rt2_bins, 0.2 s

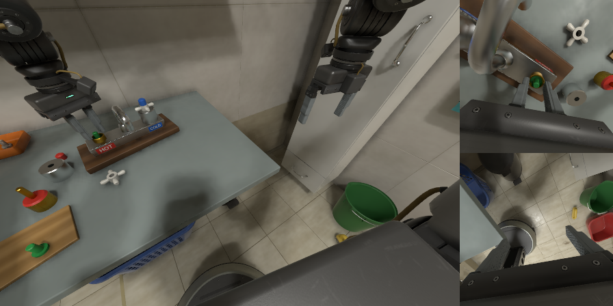R 400 -376 118, 0 0 -100, 0 -100 0, 110. L 570 232 80, 0 -1 -100, -74 67 0, 28. Base. Head -18 45. Camera 128 -25 343, 67 -22 -71, -31 -95 0

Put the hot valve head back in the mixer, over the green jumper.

0 128 128 128 128 128 128 0 123 131 139 128 128 133 189 128 128 128 128 128
